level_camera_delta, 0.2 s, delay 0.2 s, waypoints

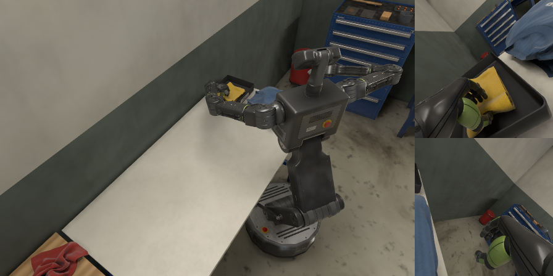R 612 1093 1499, -1 98 21, -3 -21 98, 31, tips 15 24 124, 21 70 125, 4 70 125, -13 71 122, -28 73 109. L 53 1244 1559, 10 98 15, -56 18 -81, 32, tips 15 -23 124, 21 -70 125, 4 -71 125, -13 -71 121, -28 -73 109. Base. Camera 1294, -4 73 69, 100 6 0

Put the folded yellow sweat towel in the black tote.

R500500500500500500501t500501500i500500500m500500500r500500500l500500500 L493478492496500503504t501503500i500498500m500498500r500498500l500498500 B500500500
